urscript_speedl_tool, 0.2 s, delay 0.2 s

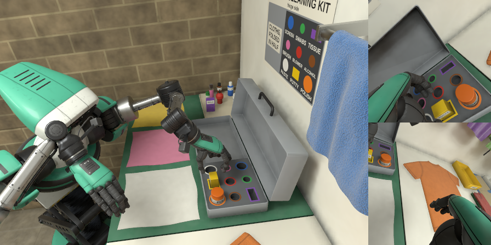R -256 534 475, 0 100 0, 82 0 -57, 96, tips 15 -12 123, 21 106 124, 4 106 125, -13 107 122, -28 104 102. L 38 600 625, 0 100 -1, -100 0 -8, 51, tips 15 -13 125, 24 -80 125, 6 -80 126, -10 -40 66, -22 -39 60. Base. Camera 707, -5 55 84, 100 10 0

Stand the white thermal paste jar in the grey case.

speedl(in_tool([0.000, 0.000, 0.000, 0.00, 0.00, 0.00]), a=5) # right
rq_move(0) # right
set_thumb([0.000, 0.000, 0.000]) # right
set_index([0.000, 0.000, 0.000]) # right
set_middle([0.000, 0.000, 0.000]) # right
set_ring([0.000, 0.000, 0.000]) # right
set_little([0.000, 0.000, 0.000]) # right
speedl(in_tool([-0.174, -0.026, -0.015, -0.01, 0.01, -0.11]), a=5) # left
rq_move(118) # left
set_thumb([0.000, 0.000, 0.000]) # left
set_index([0.000, 0.000, 0.000]) # left
set_middle([0.000, 0.000, 0.000]) # left
set_ring([0.000, 0.000, 0.000]) # left
set_little([0.000, 0.000, 0.000]) # left
set_base([0.000, 0.000, 0.00])
